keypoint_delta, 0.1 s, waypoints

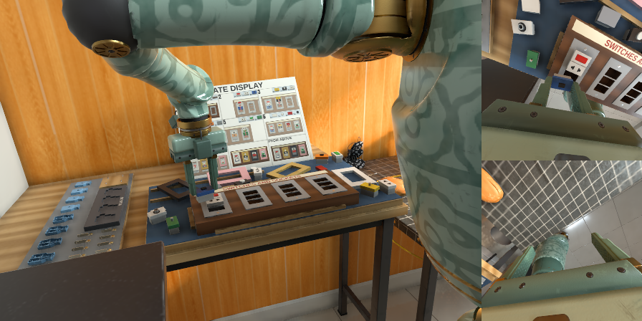R 693 294 825, 0 100 0, 99 0 -12, 110. L -106 294 659, 0 100 0, 91 0 41, 38. Base. Camera 408, -3 34 94, 100 8 0

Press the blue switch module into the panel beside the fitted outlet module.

R501501500 L521513509493500488508500511 B500500500
